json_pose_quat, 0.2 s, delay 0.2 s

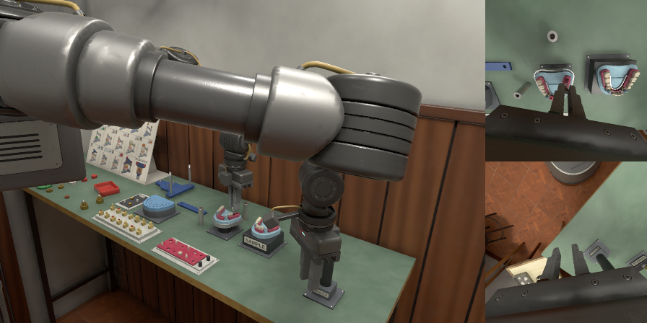R 503 -268 138, 0 1 -100, 15 99 1, 23. L 542 156 95, 0 0 -100, 22 -98 0, 9. Base. Camera 115 -726 587, 43 84 -34, 89 -45 2
{"right": {"position": [0.503, -0.268, 0.138], "rotation": [0.000, 0.075, 0.997, 0.004], "gripper": 0.023}, "left": {"position": [0.542, 0.156, 0.095], "rotation": [0.000, -0.994, -0.108, 0.001], "gripper": 0.009}, "base": [0.000, 0.000, 0.000]}

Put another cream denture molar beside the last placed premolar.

{"left": {"position": [0.543, 0.155, 0.084], "gripper": 0.000}, "base": [0.000, 0.000, -0.001]}
